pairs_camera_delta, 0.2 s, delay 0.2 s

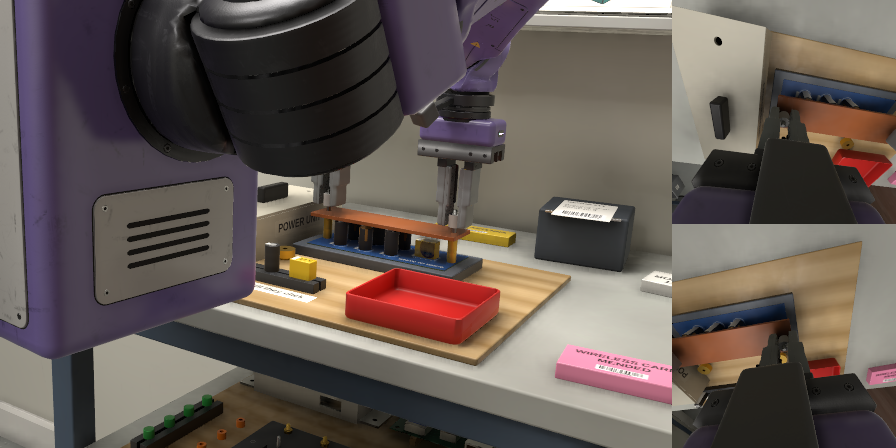R 149 -10 964, -5 97 23, 86 15 -49, 15. L -8 -39 1055, -5 97 23, 86 16 -49, 15. Base. Camera 288, 5 -97 -23

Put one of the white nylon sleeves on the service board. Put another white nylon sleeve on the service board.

R: position x=+0 y=-27 z=-30 grip=-3 | L: position x=-1 y=-27 z=-30 rotation rx=+0.0 ry=+0.0 rz=-0.1 grip=-3 | base forward=+0 left=+0 turn_left=+0.0
